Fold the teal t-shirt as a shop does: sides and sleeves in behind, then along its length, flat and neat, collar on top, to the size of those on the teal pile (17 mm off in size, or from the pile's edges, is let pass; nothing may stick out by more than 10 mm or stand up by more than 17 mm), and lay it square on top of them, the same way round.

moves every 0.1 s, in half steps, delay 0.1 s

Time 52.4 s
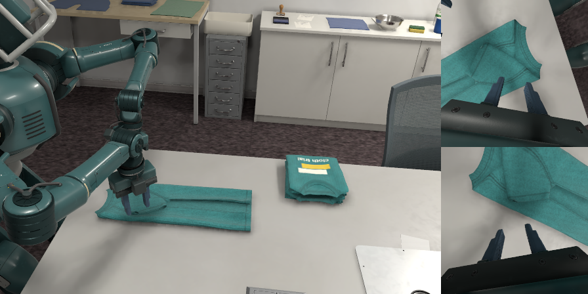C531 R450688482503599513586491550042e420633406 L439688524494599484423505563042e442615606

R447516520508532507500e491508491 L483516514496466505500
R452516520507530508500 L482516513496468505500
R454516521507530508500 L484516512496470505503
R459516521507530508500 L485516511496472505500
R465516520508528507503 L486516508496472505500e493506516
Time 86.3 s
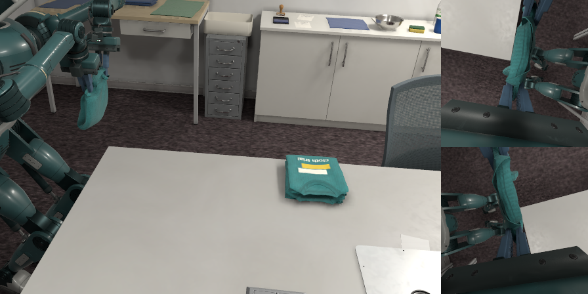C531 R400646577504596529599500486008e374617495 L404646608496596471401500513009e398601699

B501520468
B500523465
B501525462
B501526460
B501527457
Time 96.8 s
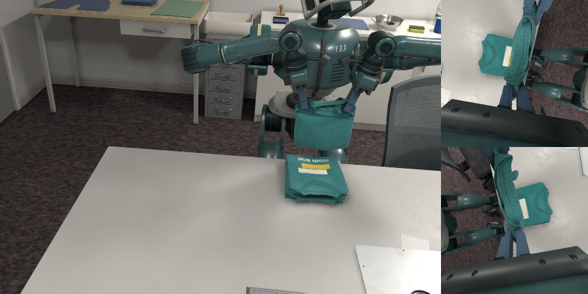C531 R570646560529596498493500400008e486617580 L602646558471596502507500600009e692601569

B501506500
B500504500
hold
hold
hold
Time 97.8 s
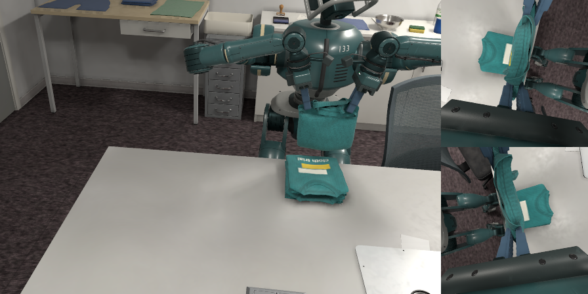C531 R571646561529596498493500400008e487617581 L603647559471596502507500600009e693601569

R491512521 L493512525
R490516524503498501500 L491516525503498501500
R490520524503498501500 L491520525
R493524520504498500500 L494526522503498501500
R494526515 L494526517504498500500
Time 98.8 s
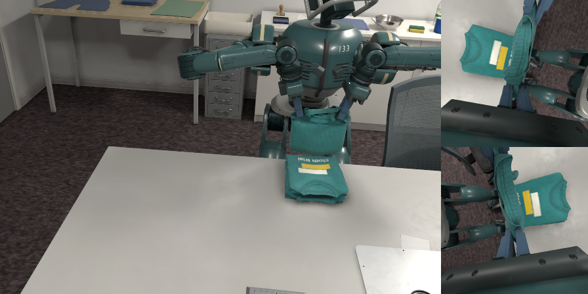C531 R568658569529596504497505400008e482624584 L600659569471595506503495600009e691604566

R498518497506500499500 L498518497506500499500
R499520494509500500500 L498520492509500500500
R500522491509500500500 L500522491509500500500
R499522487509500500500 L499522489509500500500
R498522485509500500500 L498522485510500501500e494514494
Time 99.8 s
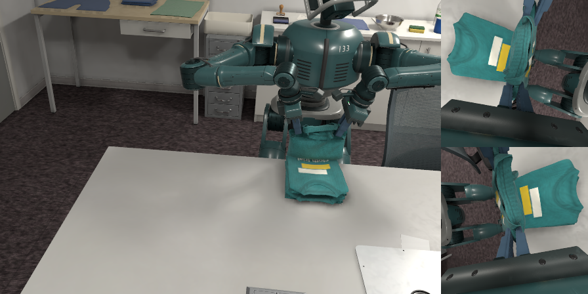C531 R567669561529593522498523403008e485632581 L599670560471593523503477597009e689614562

R498518467511500499500 L497518470512500500500
R499520469511500499500 L499520470511500499500
R499524473510500501500 L499522473511500499500
R500526475510502501500 L497524474509500500500
R498524476507502501500 L498526476509500500500
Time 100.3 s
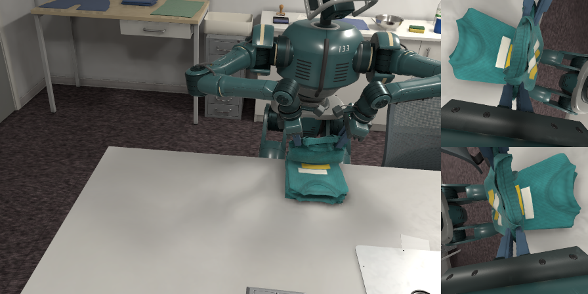C531 R567675553530590531498533406008e490635578 L598676552472590532502467594009e685619559

R498526476506500499500 L499526478507500501500
R499526478506500499500 L497526479507500501500
R498526480505500502500 L497526479
R498526480505500502500 L498526480504500500500
R498524480 L499522482504500500500
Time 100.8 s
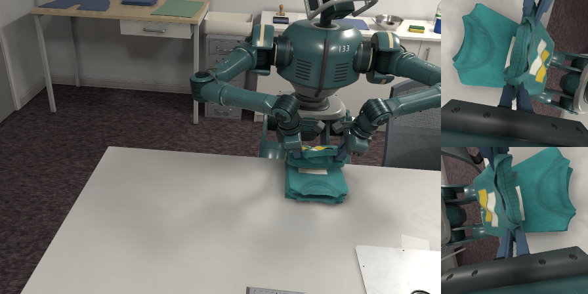C531 R566682547530588536498538408008e493639576 L598683546472589537502462593009e681624557

R499522482502500499500 L500522484504500500500
R500520484 L500520484
R498518485503500501500 L498520485503500501500
R498516485 L498518485
R499516487 L499514487
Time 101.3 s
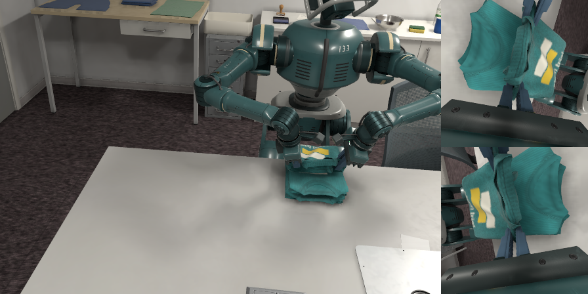C531 R566688542530588538498540408007e496641574 L597689542471587539502460591009e679628556

L499508494
hold
R500500500
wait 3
R501500497 L501500497
R499500494 L501500493
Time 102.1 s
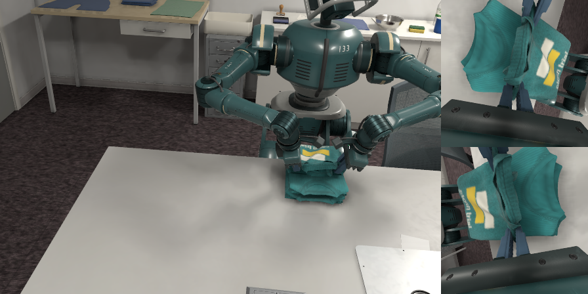C531 R566689541530588538498540408007e497641574 L597690541471588539502460592009e678628555

R500500491 L500502491
R500502491 L500502491
R500502488497502499500 L499502489497502499500
R499504487 L498502488
R498504485498500501500 L499504487497500499500e494494497
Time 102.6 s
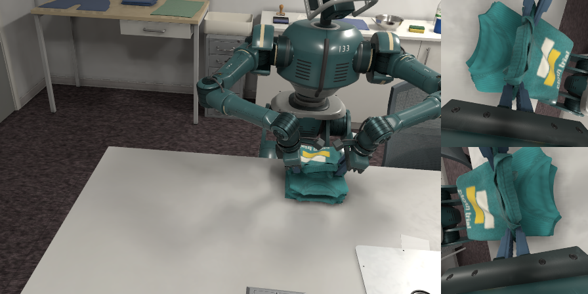C531 R566689539530588536498539408008e498641573 L597690538472588538502461592009e676628555

R498506485497500502500 L500506484498500501500
R499506487496500500500 L498506485497500502500
R499508487495500498500 L498508485494500501500
R499510487493502499500 L499510487493500499500
R499510489494502501500 L500512488493502499500
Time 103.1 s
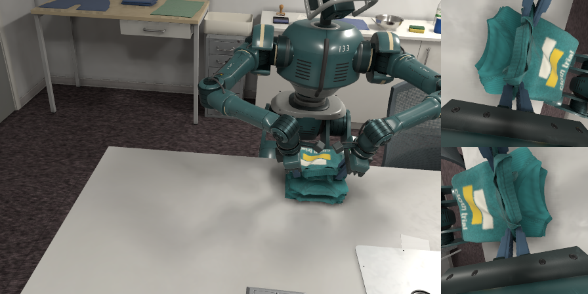C531 R565691535530589533498535406008e499642573 L597692534471589534502465594009e675628554

R498514492494500501500 L500514491493502499500
R499516494494500501500 L501516493
R500518496496502500500 L502518495496500500500
R498520497496502500500 L502520495493500499500
R499522498494500501500 L503520496493500499500
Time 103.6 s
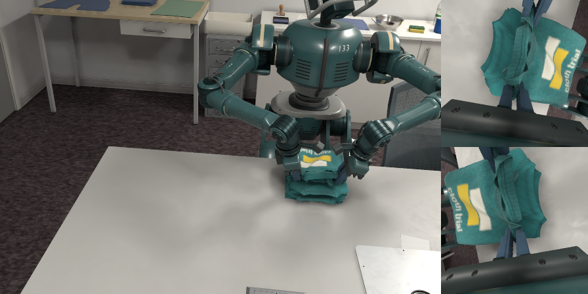C531 R565693533531591528497530405008e498642573 L596694533471591530503469595009e675629554

R499522498 L503520496495500498500
R499522498
hold
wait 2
R498514501 L505512497
R498508501498500501510 L505508497496500497510
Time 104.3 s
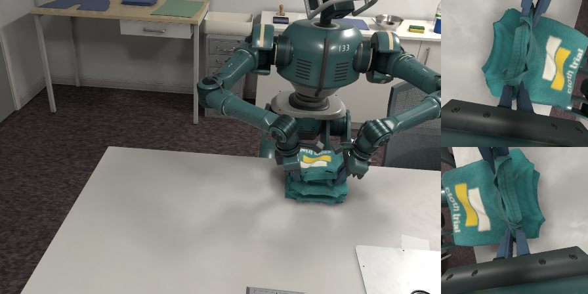C531 R565693533531591526497529404008e498642573 L596694533471591528504471596009e676629555

R498508497498500501507 L503508494496500497505
R499508494498500501512 L502504495499500498500
R501508493497502502500 L502504495
R500510491497502502515e501490497 L500506491497500499510
R502506495494500501500e497490499 L500504491493500499500
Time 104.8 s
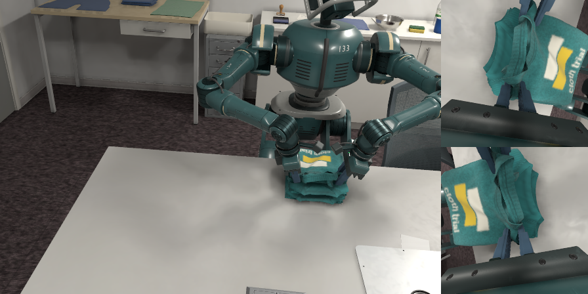C531 R565693532530592525496527404024e498641573 L597694532472592528503472596016e675628554

R499504494489500501506e493500504 L500504491489500501512
R499502494488500500500 L502504495489500501500
R500504496491500500505 L502504495491500500505
R499504494493500499500 L501504493493500499500
R501504493493500499506 L499504494493500499506
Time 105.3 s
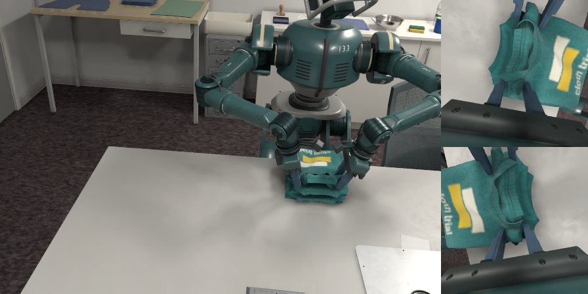C531 R565694530530594517496519402036e496641574 L597694530471594520504480598036e677627555

R499504494494500501500 L499504494493500499500
R499504494496498500505 L501504493493500499506
R499504494496500500500 L501504493
R499504494496500500505 L499504494497500499505
R499504494496500500500 L501504493496500500500
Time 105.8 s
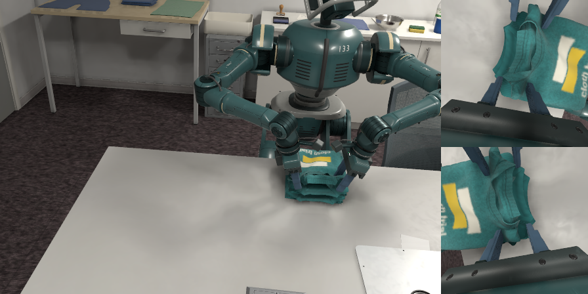C531 R565694529530595513497515401052e496641575 L596694528471595515504485599052e677627555

R501504493496500500506 L501504493496500500506
R501504493 L501504493
R499504494498500501505 L499504494497500499505
R499504494 L501504493496500500500
R499504494497500499500 L499504494
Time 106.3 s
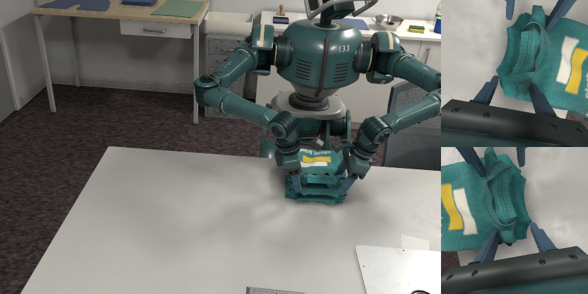C531 R565694527530595511496512401064e496641574 L596694526471595513504488599064e677626555

L500504496
R500504496498500501500
R501504497
hold
R499504498498500501504 L501504497498498501503
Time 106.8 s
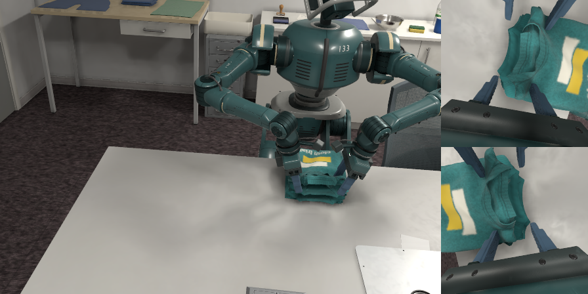C531 R565694526530595510496511401064e496641574 L596694526471595512504488599064e677627555

R498504501 L502504499
R499504503497500499506 L501504502497500499503
R500504504 L500504504
R500502504498500501504 L500504504497500499504
R500502504 L500504504
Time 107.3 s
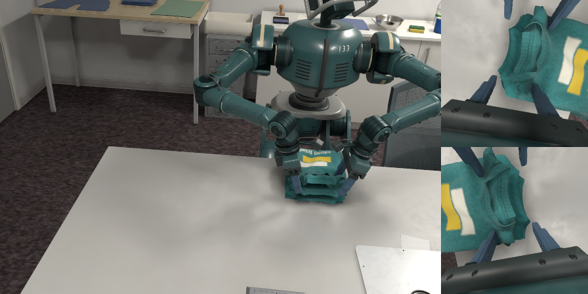C531 R565694527530595508496510401074e495641575 L596694526471595511503490599074e677626555

R500502504497498499504 L500502504497500499504
R500502504 L501502506
R500502504498500501500 L501502506498500501500
hold
R501502502
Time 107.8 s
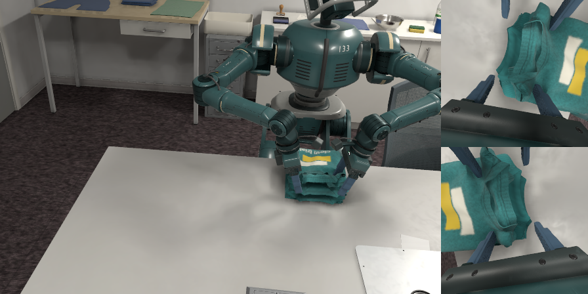C531 R565694528529595507497508400078e494641575 L597694527471595509503492600078e678626556

hold
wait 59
R500502500500500500503 L500504500499500498503
R501502502 L501504502
R500502504497500499507 L500504504500500500506
R500502504
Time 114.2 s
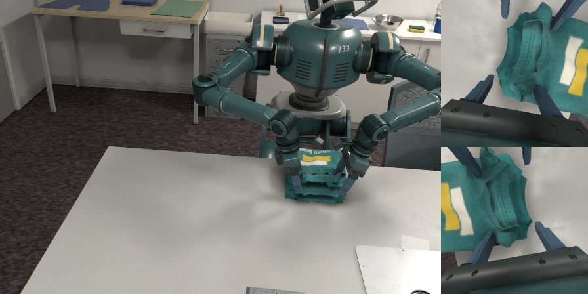C531 R565694528529595506497508400085e494641576 L597695527471595509503492600084e678626556

R500502504500500500503 L500502504498500501504
R500502504500500500500 L501502506
R500502504 L501502506
L500504504499500498500
hold
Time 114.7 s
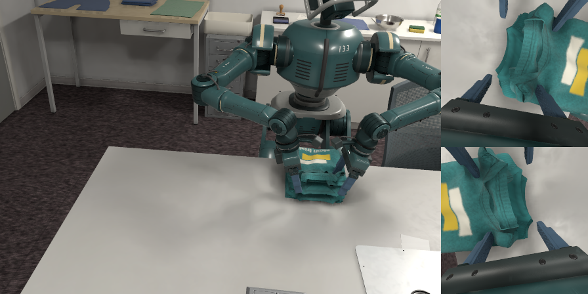C531 R565694529530595506497507400088e493641576 L597695528471595508503493600088e679626556

hold
hold
R501496502503500501496 L499496503504502500495
R502488503509500500491 L500490504509502500491
R500482504512500500500 L500484504512500500500
R498480505514500501495 L501480506513500499495
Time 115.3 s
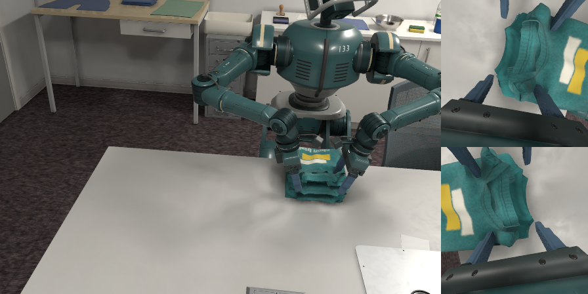C531 R565692530530595510497512401079e495640575 L597693529471595513504488599079e678626556

R498480508518500499500 L500480509518500499500
R500482512518500499496 L500480512521500500495
R499484514518500499500 L502484515518500499500
R498484517518502499495 L503484517518500499496
R496488518518502499500 L504488519518500499500e495494498
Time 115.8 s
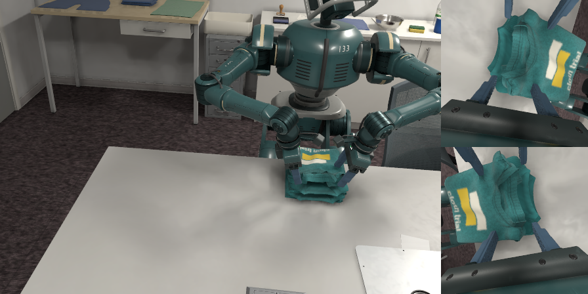C531 R565687533530592526497528404066e497639573 L597688532472592528503472596065e676626555

R496492518516500500495 L503492517516502500495e495498498
R497494515514500501500 L502494515513502499500
R498496513512500500500 L502496512511500499500
R499502507 L502502508
R500510504 L500508504503500501500
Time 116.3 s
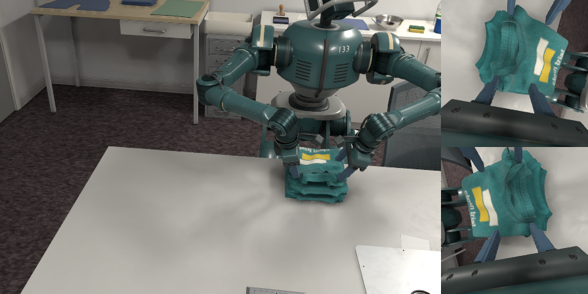C531 R564685537531588537496540409060e498639573 L598686536473588539504460592060e676626555

R499514503 L501512502
R499514503 L501514502
R501514502 L501516502
R501514502 L499514503
R499514503 L499512503
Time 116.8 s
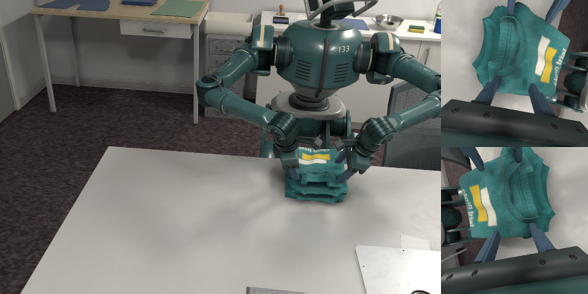C531 R564689538531588537496540409060e498641573 L598690537472587540504459591060e676628555

R499510503 L499510503
hold
hold
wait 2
R501502497 L501502497
R500502496 L500502496
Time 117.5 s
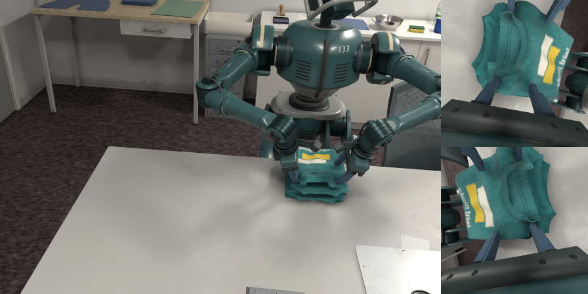C531 R564690538531588537496540409060e498642574 L598691537472587540504460591060e676628555

R501502493 L499502494
R500502491 L500502491
R500502488 L499502489
R499500487 L498500488
R498502488 L498500488
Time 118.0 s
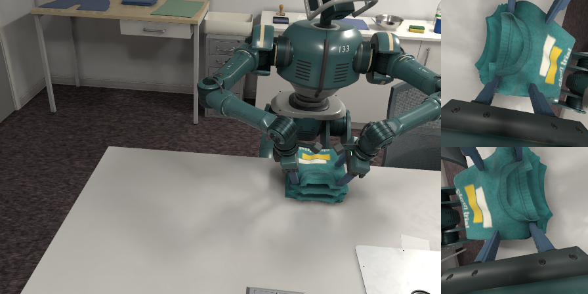C531 R564691536531588537496540409060e499642572 L598691535472587540504459591060e674629554

R499502489 L500500488
R499500489 L500500488
R499502489 L499500489
R500502491 L498500492
R500500491 L499500494
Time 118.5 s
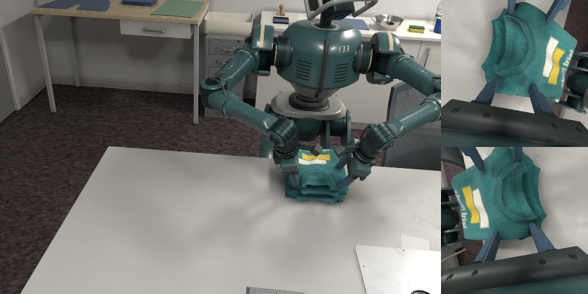C531 R564691533531587538496540409060e501641571 L597691532472587540504459591060e672629554

hold
hold
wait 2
R500502500
L502502499
R499502498 L501502497
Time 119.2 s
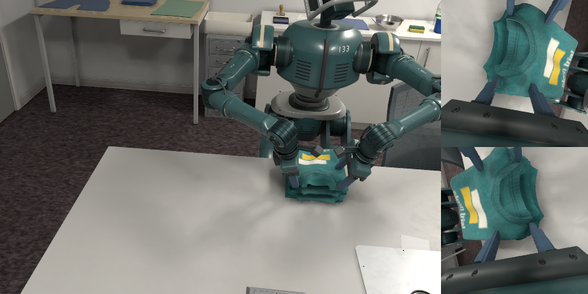C531 R563691532531588537496540409060e501641571 L597691531472587540504459591060e672629553

R498502497 L500502496
R499500494 L502502495
R499500494 L502502495
R498500492 L502502495
R498500492 L502500495
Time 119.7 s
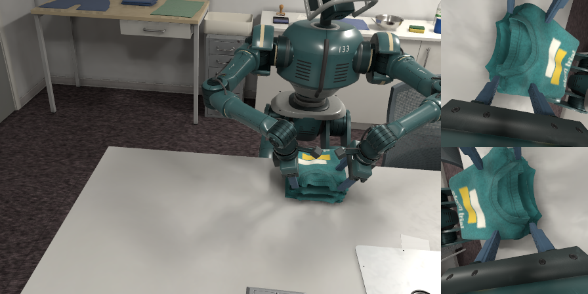C531 R563691531531587538496541409060e502641571 L598692530472587540504459591060e672630553

R498500492 L502500495
R496500493 L502500495
R497500495 L502500495
R497500495 L500500496
hold
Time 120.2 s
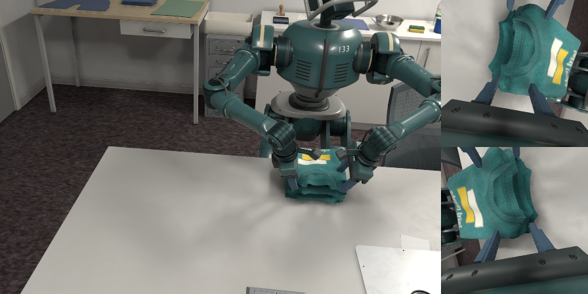C531 R562691529531587538496541409060e503641570 L598692529472587540504459591060e671630553

hold
hold
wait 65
R502490499496500500494 L500490500496500500493
R501480502491500500487 L500478500491500500487
R500474504487500501500 L500472504487500501500
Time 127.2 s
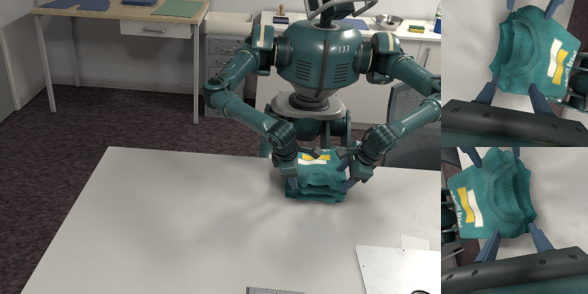C531 R562689529530589535496537407049e502640571 L598689529472589537504463593060e672628553

R501474506487500501491 L499474507486500499480
R504474511484502500500e471480514 L500476512484500500500
R506478519481502499493 L501480518482502501480
R505484529482500501500 L501484527480502502500
R506488536482500501494 L501490534480500502491
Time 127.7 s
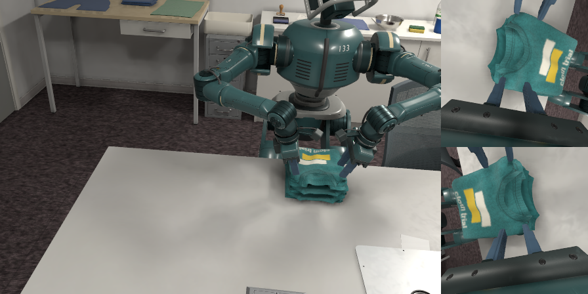C531 R563683533530593520495522403033e494636575 L598683533472593522505478597034e679622556

R509494541480500502500 L500496541480500502500
R510502547482500501493 L500502546482500501494
R511508551484500500500 L499508547484502500500e518482511
R510510550486500499494 L499510547487502501493
R509512545488502500500 L499512544487500501500
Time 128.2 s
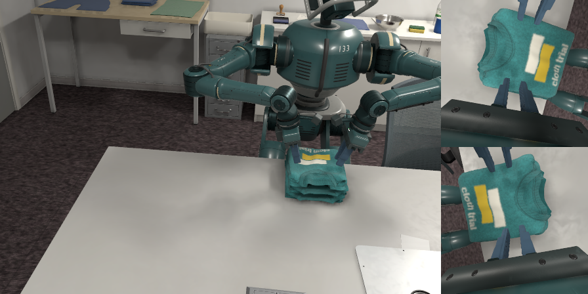C531 R566683546529596503495505400014e486636581 L598684545471595507506495600014e686617559

R508512539491502500500 L501514538489500501500
R504514523496500500500 L501514522
R502516508 L499516507
R500518500 L500518500499500498500
R500520500 L499520498
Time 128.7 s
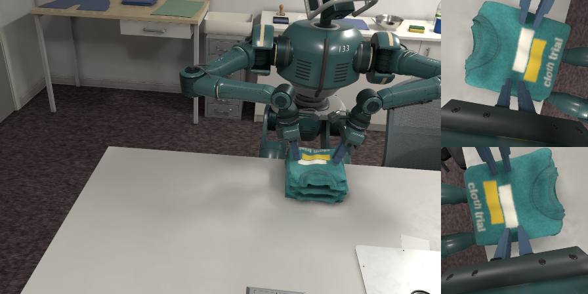C531 R567687551529596499494500400014e484638583 L598688550471596502506500600014e687618560

R500522500 L500522500500500500500
R500522500 L500522500
R500518500 L500518500
R499514498 L500514500
R500508500 L500510500
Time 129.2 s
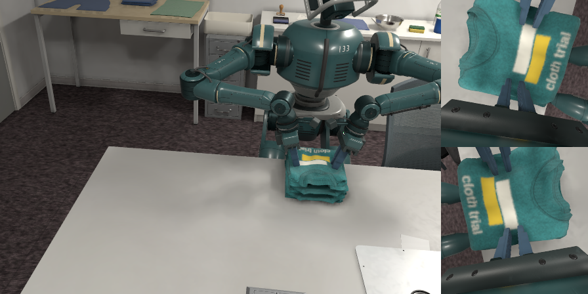C531 R567692551529596499494500400014e484640584 L598693550471596501506500600014e686621559

R500504500
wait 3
L500504500
L500502500
R499502503 L502502503
R501502506 L501502506
R501502511 L501504511
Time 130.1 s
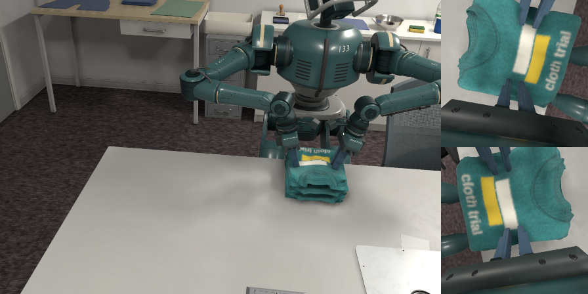C531 R567693551529596499494500400014e484640584 L598693551471596501506500600014e686621559

R501502513500500500500 L501504513
R500502516 L502502515
R500502516 L502502515
R502502515 L503504517
R502502515 L502504515
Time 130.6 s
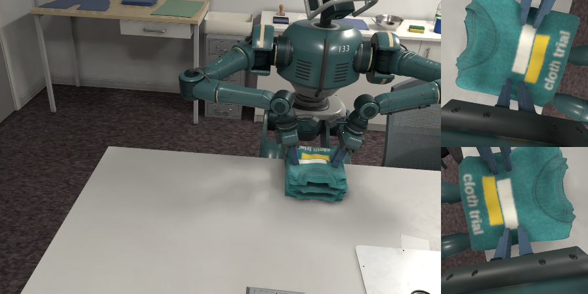C531 R567693555529596498494500400014e483641585 L598693554471596501506500600014e687621560

R501502513 L502504515
R501502513 L502504515
R501502511 L501504513
R500502509 L501504511
Re498494501 Le496494500
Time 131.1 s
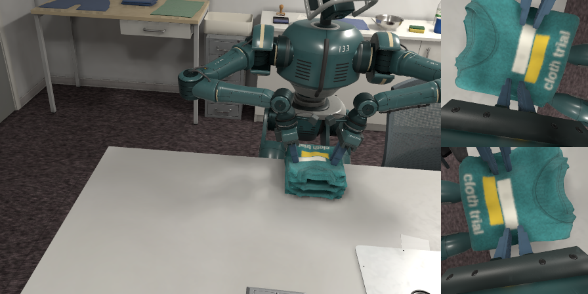C531 R568693558529596498494500400014e482641586 L598693557471596501506501600014e687621560

hold
hold
hold
R501496502499500498500 L500490500501500502497
R501488502 L499478498
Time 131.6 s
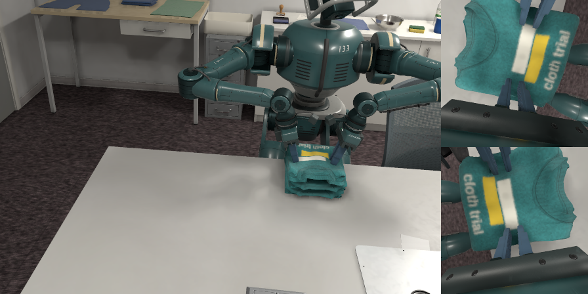C531 R568693558529596498494500400014e482640586 L598693557471596501506500600014e687620560

R503484501498500497500 L493472492501500502500
R503482498498500497500 L489468485500500504497
R506480499497498495500 L485468477500500504500
R509478500495498496500 L482468469500500504503
R511482499495500496500 L477472460501500506500
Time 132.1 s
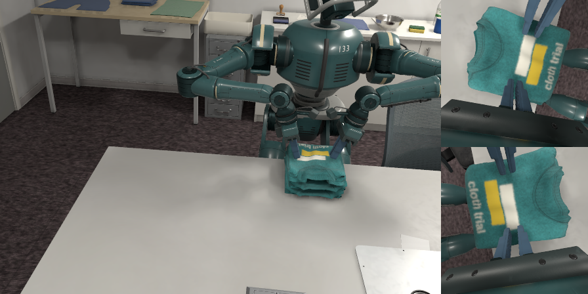C531 R569688559533594496495498400014e481638586 L596685553467595502506500600007e687617560

R515482498497500495500 L474476453501500506500
R518486499496500493500 L470484450500500504500
R521488500496500493500 L468490447498500505500
R522492502497500495500 L469496449499500507500
R523494501495500496500 L473504451501500506503
